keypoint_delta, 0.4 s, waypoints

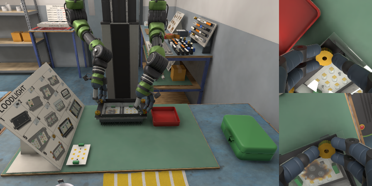R -199 501 794, 0 100 1, 27 -1 96, 15, tips 0 -17 144, 12 16 146, -12 14 146. L 28 501 705, 0 100 1, -75 1 -66, 15, tips 0 17 144, 12 -15 146, -12 -15 146. Base. Camera 1347, 1 50 87, 100 -1 0

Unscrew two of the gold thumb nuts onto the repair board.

R499499503514500510490501483t500514495i500490497m500491497 L501499501515501501481501492t500486495i500510497m500510496 B500500500
